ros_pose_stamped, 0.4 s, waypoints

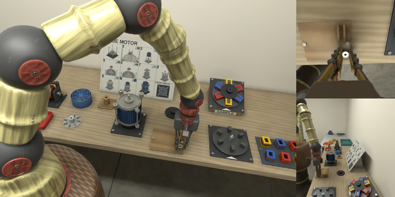R 522 -248 834, 1 0 -100, 38 -92 0, 19. Base. Camera -72 -399 1614, 66 36 -66, 51 -86 4
pose: {position: {x: 0.5216, y: -0.2482, z: 0.8343}, orientation: {x: -0.981, y: -0.196, z: -0.003, w: 0.000}}
gripper: {position: 0.0187}
base: {forward: 0.0000, left: 0.0000, turn_left: 0.000}

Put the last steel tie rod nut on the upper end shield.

pose: {position: {x: 0.5205, y: -0.2467, z: 0.9386}, orientation: {x: -0.913, y: -0.407, z: -0.002, w: 0.001}}
gripper: {position: 0.0139}
base: {forward: 0.0000, left: -0.0001, turn_left: 0.000}
